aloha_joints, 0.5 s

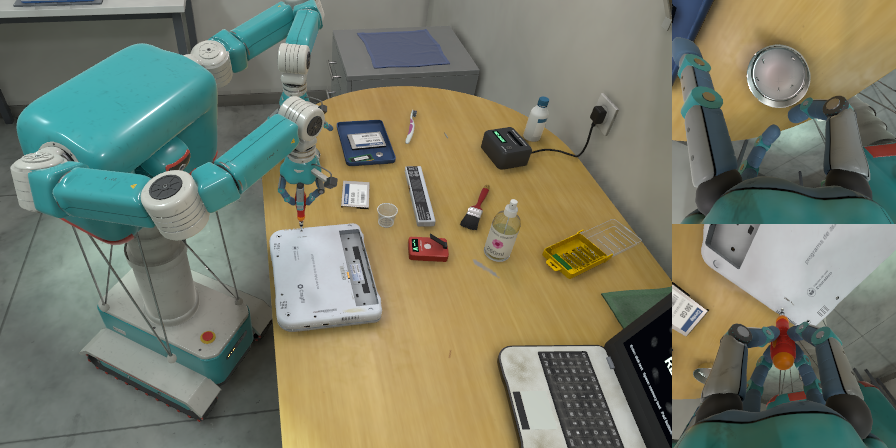R joints 106 23 -65 74 98 -101 -133, 477 16 879, -3 0 -100, -89 -46 2, 17, tips 0 -15 121, 14 0 122, 0 14 122, -16 0 122. L joints 88 91 -63 142 -72 87 17, 313 288 837, 0 0 -100, 58 -82 0, 17, tips 0 15 111, 93 0 111, 0 -15 112, -96 0 108. Torso joints 249. Base. Camera 921 -764 1674, -30 65 -69, 90 44 3
[1.539, 1.590, -1.097, 2.481, -1.255, 1.516, 0.299, 0.13, 0.000, 0.015, 0.111, 0.093, 0.000, 0.111, 0.000, -0.015, 0.112, -0.096, 0.000, 0.108, 1.850, 0.397, -1.133, 1.296, 1.706, -1.762, -2.313, 0.13, 0.000, -0.015, 0.121, 0.014, 0.000, 0.122, 0.000, 0.014, 0.122, -0.016, 0.000, 0.122, 0.249, 0.000, 0.000, 0.000]

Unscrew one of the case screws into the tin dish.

[1.535, 1.589, -1.099, 2.482, -1.259, 1.514, 0.299, 0.13, 0.000, 0.015, 0.111, 0.096, 0.000, 0.108, 0.000, -0.015, 0.111, -0.097, 0.000, 0.108, 1.872, 0.421, -1.181, 1.316, 1.752, -1.704, -1.145, 0.01, 0.000, 0.014, 0.099, -0.025, 0.007, 0.086, 0.004, -0.027, 0.079, 0.023, 0.008, 0.088, 0.250, 0.000, 0.000, 0.000]
